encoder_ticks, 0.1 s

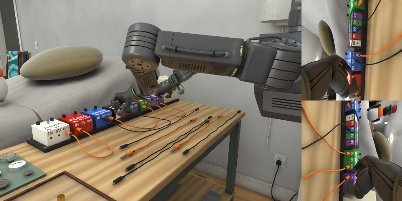R joints 97 33 -114 96 37 -62 42, 636 -169 856, 32 -54 -78, 86 51 0, 7, tips 14 25 90, 15 54 91, 5 36 62, -8 33 56, -18 33 50. L joints 102 32 -124 98 33 -62 56, 636 185 855, 34 55 -77, -90 44 -8, 7, tips 15 -25 90, 15 -54 91, 6 -37 62, -8 -34 55, -18 -33 50. Torso joints 625. Base. Camera -16 791 1135, 59 -77 -25, -79 -61 -1
3148,2427,750,3143,2467,1341,2526,7,14,25,90,15,54,91,5,36,62,-8,33,56,-18,33,50,3211,2412,638,3163,2426,1348,2683,7,15,-25,90,15,-54,91,6,-37,62,-8,-34,55,-18,-33,50,625,0,0,2048

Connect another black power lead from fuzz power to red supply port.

3154,2489,726,3180,2460,1262,2594,7,15,26,90,15,53,91,5,36,62,-8,33,56,-18,33,50,3207,2391,640,3157,2501,1227,2734,8,14,-26,90,15,-53,91,6,-37,62,-8,-34,55,-18,-33,49,626,0,0,2048
